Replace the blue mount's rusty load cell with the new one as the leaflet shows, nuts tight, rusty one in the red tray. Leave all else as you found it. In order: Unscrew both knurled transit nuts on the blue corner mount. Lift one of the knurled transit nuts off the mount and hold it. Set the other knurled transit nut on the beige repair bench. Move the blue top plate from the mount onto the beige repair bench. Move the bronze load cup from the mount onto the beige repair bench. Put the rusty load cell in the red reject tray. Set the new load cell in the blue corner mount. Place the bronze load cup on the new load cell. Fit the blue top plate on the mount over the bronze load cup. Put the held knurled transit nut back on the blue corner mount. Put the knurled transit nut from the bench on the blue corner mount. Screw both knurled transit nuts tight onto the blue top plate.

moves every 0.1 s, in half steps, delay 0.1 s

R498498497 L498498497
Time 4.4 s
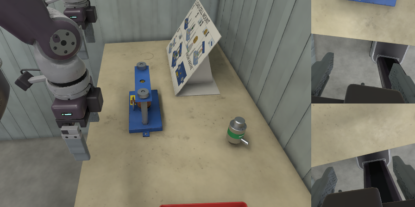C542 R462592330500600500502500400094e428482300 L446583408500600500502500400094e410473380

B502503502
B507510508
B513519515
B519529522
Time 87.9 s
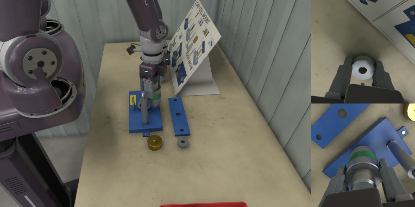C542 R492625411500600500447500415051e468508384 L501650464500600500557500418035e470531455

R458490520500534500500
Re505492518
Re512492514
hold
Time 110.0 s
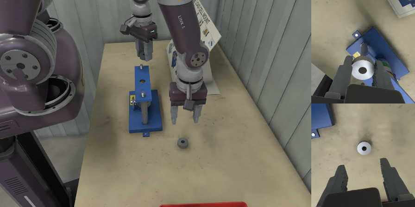C542 R521629371499600500600501509056e491510362 L485608435500600501570500429035e446493435

R498582497 L485496481
R497552499
R497522499
hold
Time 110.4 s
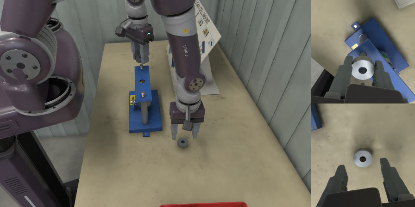C542 R521641371500600500600500509056e496519364 L484608432500600500571500429035e445492434

hold
R497520502 L497510499
R497542502 L498522501
R497548502 L500528500
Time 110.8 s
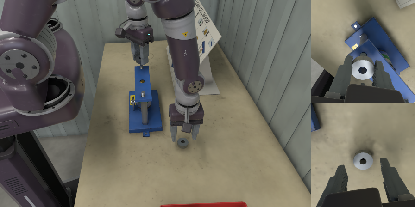C542 R520644371500600500600500509056e496521364 L483610432500600500571500429035e446493434

R498540501 L500524500
R497522499 L497514499
hold
L496498498
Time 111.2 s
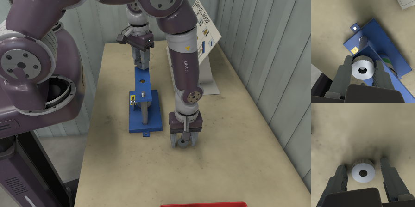C542 R521651371500600500600500509056e499528365 L484614433500600500571500429035e449496434

hold
hold
R498498501500500500461
hold
hold
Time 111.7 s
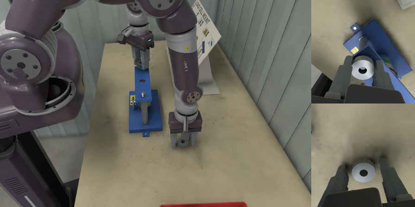C542 R521651371500600500600500509034e499528365 L484614433500600500571500429035e449496434

R499498498
hold
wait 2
R497464499500488500500
R497430499500476500500
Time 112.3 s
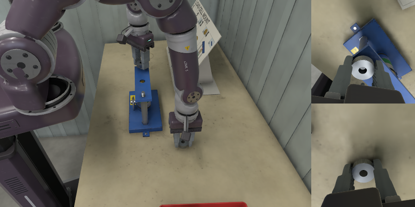C542 R521649371500600500599500512034e498526365 L484614433500600500571500429035e449496434

R500406500500464500500
R497396499501456502500
R494392502501450502500
R484396508501446502500
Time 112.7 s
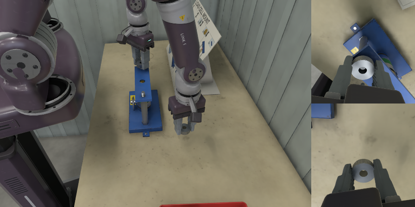C542 R520628371501600501591499541034e490509362 L484614433500600500571500429035e449496434

R467406522500440500500
R447420535498438501500
R430442546498440501500
R418462554499444503500
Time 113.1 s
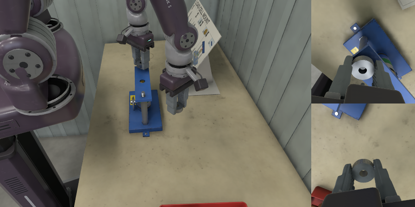C542 R512613377501600500569499572034e480497363 L484614433500600500571500429035e449496434

R412476559501448502500
R411482557502452503500
R421486550502458503500
R437488542501464502500
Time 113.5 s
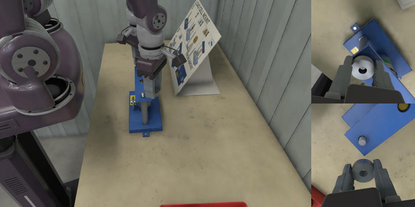C542 R494608389501600500539500592034e467491368 L484614433500600500571500429035e449496434

R461492524501478502500
hold
hold
hold
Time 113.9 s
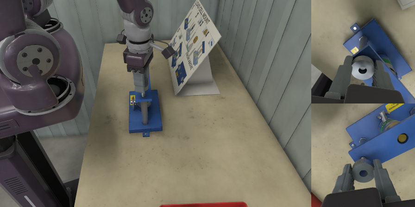C542 R488607393500600500526500597034e462490370 L484614433500600500571500429035e449496434

hold
R497510499
R497520499
R497524499
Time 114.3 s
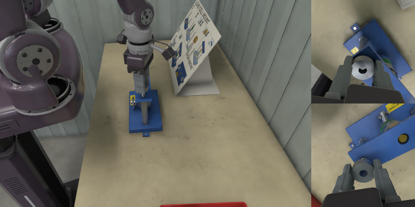C542 R488610393500600500526500596034e464491371 L484614433500600500571500429035e449496434

R497522499
R497514499
hold
hold
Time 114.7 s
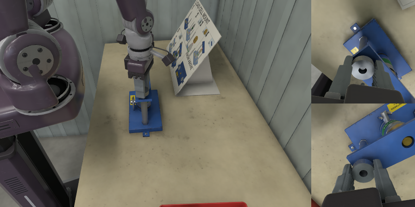C542 R488613393500600500526500596034e465493373 L484614433500600500571500429035e449496434

R498500501502548499500 L496498498500548500500
R498500501502596499500 L496498498500596500500
R498500501502616499500e497502499 L496498498500616500500
R498500501499618498500 L494498499500618500500
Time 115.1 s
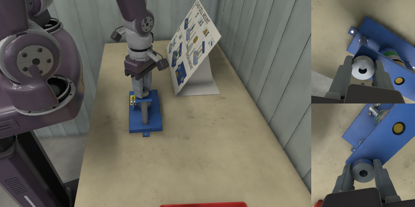C542 R488613393500600500573500569034e465493372 L484614433500600500523500403035e449496434

R498500501499620498500 L494498499500620500500
R498500501499620498500 L496498501500618500500
R498500501500618500500 L496498501501618502500
R498500501499618498500 L496498501501620502500
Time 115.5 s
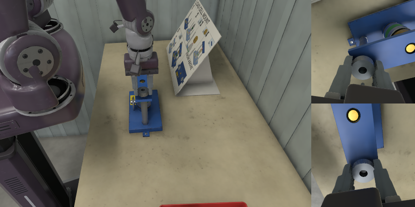C542 R488613393500600500599500489034e465493373 L484614433500600500441500419035e449496434

R498500501499620498500 L496498501501620502500
R497500499499618498500 L497498502501618502500
R498500501499618498500 L497498502501618502500
R498500501499620498500 L497498502500618500500
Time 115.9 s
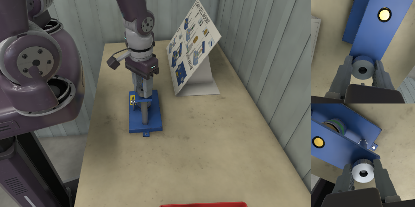C542 R488613393500600500555500417034e466493373 L484614433500600500400500494035e449496434

R498500501499618498500 L498498501500616500500
R498500501499618498500 L498498501501616502500
R498500501499618498500 L498498501501618502500
R498500501499610498500 L498498501501610502500
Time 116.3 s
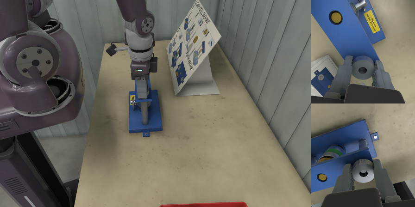C542 R488613393500600501483501402034e466493373 L484614433500600500423500564035e449496434

R497500502499570498500 L498498501501568502500
R497500502500520500510 L498498501500518500510
R497500502500458500500e496506498 L498498501500458500509e502500499
R497500502500408500500 L498498501500408500500
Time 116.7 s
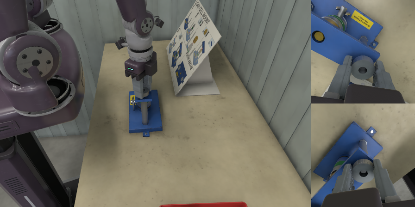C542 R488613393500600501456501410044e465493373 L484614433500600500444500583044e450496434

R497498499500386500500 L497498499500386500500
R499498498500382500500 L497498499500382500500
R499498498500382500500 L497498499501382502500
R497498499500382500500 L497498499501382502500
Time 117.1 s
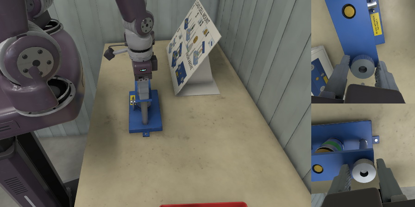C542 R488613393500600500529500404044e465494372 L484614433500600500403500523044e449496434

R497498499500384500500 L499498498500384500500
R497498499500384500500 L497498499500384500500
R497498499500382500500 L497498499500382500500
R497498499500382500500 L497498499500382500500
